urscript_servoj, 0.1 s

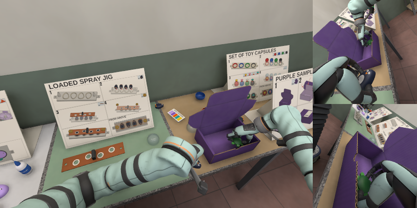R joints 44 34 -12 59 109 -106 -46, 545 -269 839, -1 2 -100, 10 99 2, 19, tips 14 17 91, 14 60 91, 5 37 53. L joints 41 10 -50 117 53 -118 78, 378 -66 921, 2 -1 -100, -85 53 -2, 17, tips 14 -20 90, 14 -59 92, 5 -38 53. Torso joints 273. Base. Camera 129 12 1407, 73 12 -67, 15 -99 -2
servoj([0.7647, 0.5949, -0.2102, 1.0248, 1.9047, -1.8481, -0.7966]) # right
rq_move(194) # right
set_thumb([0.014, 0.017, 0.091]) # right
set_index([0.014, 0.060, 0.091]) # right
set_middle([0.005, 0.037, 0.053]) # right
servoj([0.7131, 0.1666, -0.8668, 2.0456, 0.9190, -2.0549, 1.3639]) # left
rq_move(203) # left
set_thumb([0.014, -0.020, 0.090]) # left
set_index([0.014, -0.059, 0.092]) # left
set_middle([0.005, -0.038, 0.053]) # left
set_torso([0.273])
set_base([0.000, 0.000, 0.0000])

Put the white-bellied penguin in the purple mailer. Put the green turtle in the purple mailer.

servoj([0.7542, 0.5592, -0.2070, 0.9528, 1.8422, -1.7878, -0.8913]) # right
rq_move(242) # right
set_thumb([0.014, 0.022, 0.089]) # right
set_index([0.015, 0.053, 0.089]) # right
set_middle([0.005, 0.037, 0.054]) # right
servoj([0.7135, 0.1665, -0.8664, 2.0444, 0.9201, -2.0531, 1.3612]) # left
rq_move(251) # left
set_thumb([0.014, -0.025, 0.089]) # left
set_index([0.015, -0.053, 0.089]) # left
